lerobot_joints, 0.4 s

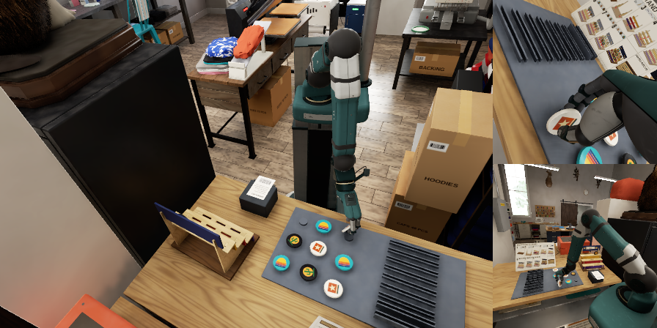R joints -15 45 121 -23 0, 540 146 936, 0 0 -100, 97 26 0, 27, tips 15 25 125, 24 61 126, 7 73 126. Torso joints 782. Base. Camera 1194 41 1845, -69 -26 -68, -23 96 -13
{"j1.pos": -15.1, "j2.pos": 44.8, "j3.pos": 121.3, "j4.pos": -23.1, "j5.pos": 0.1, "grip.pos": 28, "thumb_x.pos": 14.9, "thumb_y.pos": 24.8, "thumb_z.pos": 124.6, "index_x.pos": 24.1, "index_y.pos": 60.8, "index_z.pos": 125.5, "middle_x.pos": 6.5, "middle_y.pos": 73.0, "middle_z.pos": 125.8, "t1.pos": 781.5, "forward.pos": 0.0, "left.pos": 0.0, "turn_left.pos": 0.0}

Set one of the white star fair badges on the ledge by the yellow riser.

{"j1.pos": -15.2, "j2.pos": 42.7, "j3.pos": 124.1, "j4.pos": -23.7, "j5.pos": 0.1, "grip.pos": 24, "thumb_x.pos": 15.1, "thumb_y.pos": 24.6, "thumb_z.pos": 124.7, "index_x.pos": 24.2, "index_y.pos": 51.8, "index_z.pos": 125.6, "middle_x.pos": 6.5, "middle_y.pos": 73.2, "middle_z.pos": 125.8, "t1.pos": 781.5, "forward.pos": 0.1, "left.pos": 0.0, "turn_left.pos": 0.0}
